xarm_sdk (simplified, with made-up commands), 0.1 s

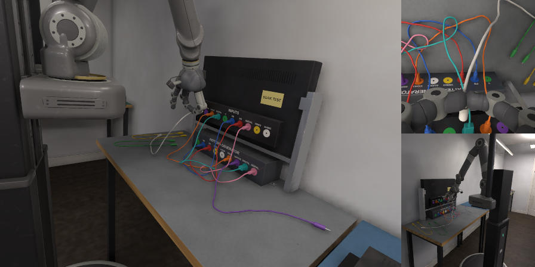R 441 143 226, 24 24 -94, -27 95 18, 0, tips 0 -13 158, 30 94 176, 0 5 161, -30 95 176. Base. Camera 93 -637 391, 43 85 -28, 90 -42 11
arm.set_servo_cartesian([440.7, 143.3, 226.0, 169.3, 16.9, -167.2])
arm.set_gripper_position(0)
arm.move_thumb(0.0, -12.8, 158.4)
arm.move_index(30.3, 94.0, 176.4)
arm.move_middle(0.0, 5.2, 160.8)
arm.move_ring(-30.3, 95.0, 175.7)
base.move(0.0, 0.0, 0.0)

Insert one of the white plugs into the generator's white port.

arm.set_servo_cartesian([467.8, 116.4, 205.8, 169.8, 17.5, -168.2])
arm.move_thumb(0.0, 9.2, 142.3)
arm.move_index(30.3, 93.9, 176.5)
arm.move_middle(0.0, -28.7, 131.7)
arm.move_ring(-30.3, 95.1, 175.4)
base.move(0.1, 0.0, 0.0)
